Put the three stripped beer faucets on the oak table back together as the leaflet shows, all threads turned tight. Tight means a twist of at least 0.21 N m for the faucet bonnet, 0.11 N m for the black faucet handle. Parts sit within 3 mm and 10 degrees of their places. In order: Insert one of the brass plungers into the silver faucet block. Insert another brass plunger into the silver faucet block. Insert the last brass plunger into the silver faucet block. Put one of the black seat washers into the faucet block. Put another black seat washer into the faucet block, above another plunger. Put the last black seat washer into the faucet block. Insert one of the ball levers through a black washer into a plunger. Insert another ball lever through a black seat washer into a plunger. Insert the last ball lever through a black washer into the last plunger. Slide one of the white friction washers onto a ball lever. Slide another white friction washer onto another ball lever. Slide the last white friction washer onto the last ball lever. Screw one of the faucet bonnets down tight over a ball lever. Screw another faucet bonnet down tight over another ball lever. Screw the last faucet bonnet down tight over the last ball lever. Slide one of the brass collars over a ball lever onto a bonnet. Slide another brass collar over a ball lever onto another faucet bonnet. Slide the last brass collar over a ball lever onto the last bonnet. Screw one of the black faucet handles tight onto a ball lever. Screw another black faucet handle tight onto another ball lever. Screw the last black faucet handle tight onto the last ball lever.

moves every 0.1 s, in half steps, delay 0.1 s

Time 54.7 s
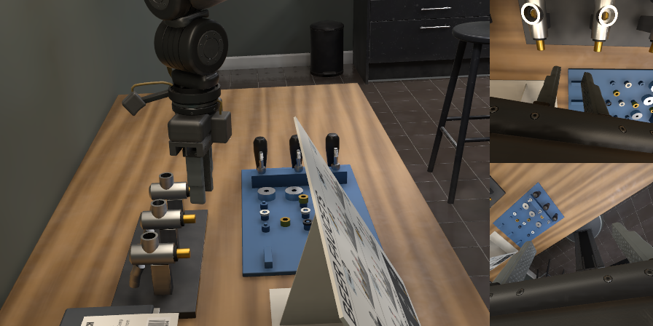C524 R524515579500600500537500593110e584425609 L481607461499600500524500597031e521511425

L594524569501534498500
L594530569501534498500
L591536566501534498500
L584546562500530500500
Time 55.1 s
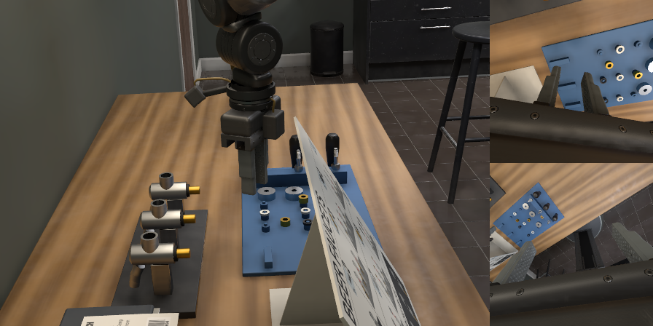C524 R524515579500600500537500593110e584425609 L500612475500600500547500588031e522514425

L576554557500528500500
L565556547501524498500
L551552537501520498500
L536544526500514500500e490532526
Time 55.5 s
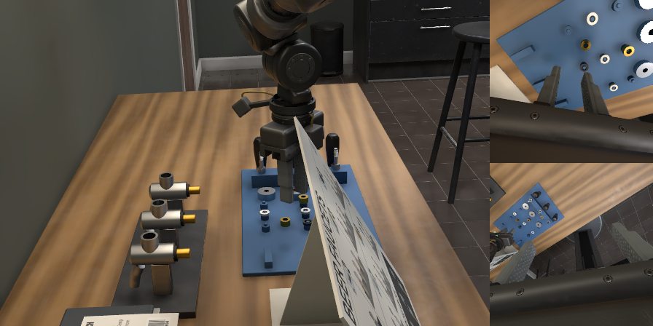C524 R524515580500600500537500593110e584425609 L515624486500600500563500577031e517524433

L526538517500510500500e492522520
L513524510
L505514504
hold
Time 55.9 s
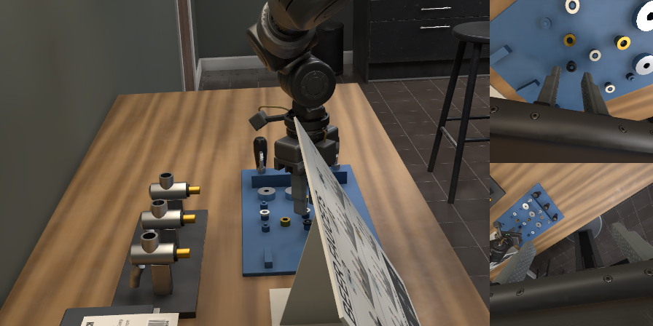C524 R524515579500600500537500593110e584425609 L519629489500600500567500574031e516528436

hold
L500500500
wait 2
L500506500
L500514500
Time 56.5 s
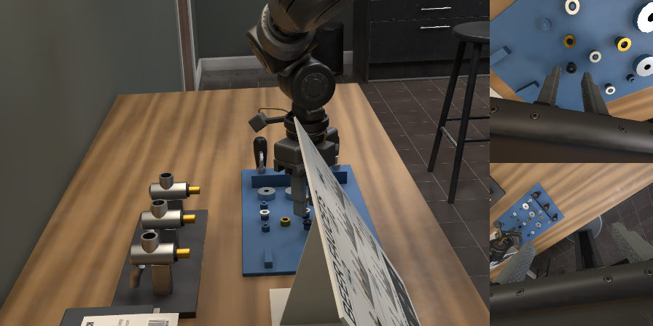C524 R524515579500600500537500593110e584425609 L518630489500600500567500574031e516528436

L502522501
L502524501
L500520500
L500514500
